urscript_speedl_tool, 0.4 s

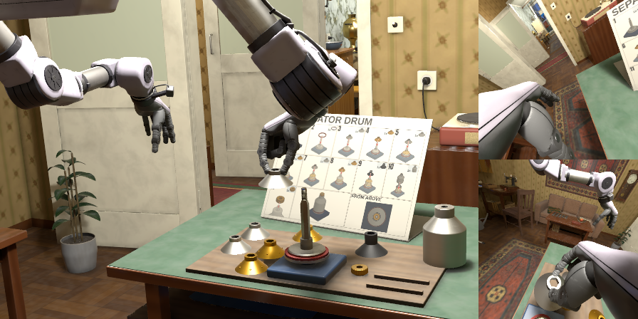R 54 345 1401, -18 93 -32, -83 3 56, 9, tips 14 29 124, 22 63 125, 5 44 64, -12 42 56, -27 39 52. L -223 351 1776, 0 100 0, -21 0 -98, 96, tips 15 12 123, 26 -105 124, 5 -106 125, -16 -106 122, -40 -102 103. Base. Camera 575, -1 22 97, 100 6 0

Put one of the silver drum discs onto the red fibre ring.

speedl(in_tool([-0.030, -0.121, -0.007, -0.06, 0.01, 0.19]), a=5) # right
rq_move(255) # right
set_thumb([0.000, 0.000, 0.000]) # right
set_index([0.000, 0.000, 0.000]) # right
set_middle([0.000, 0.003, -0.002]) # right
set_ring([0.000, 0.003, -0.003]) # right
set_little([-0.001, 0.003, -0.003]) # right
speedl(in_tool([0.000, 0.000, 0.000, 0.00, 0.00, 0.00]), a=5) # left
rq_move(0) # left
set_thumb([0.000, 0.000, 0.000]) # left
set_index([0.000, 0.000, 0.000]) # left
set_middle([0.000, 0.000, 0.000]) # left
set_ring([0.000, 0.000, 0.000]) # left
set_little([0.000, 0.000, 0.000]) # left
set_base([0.000, 0.000, 0.000])
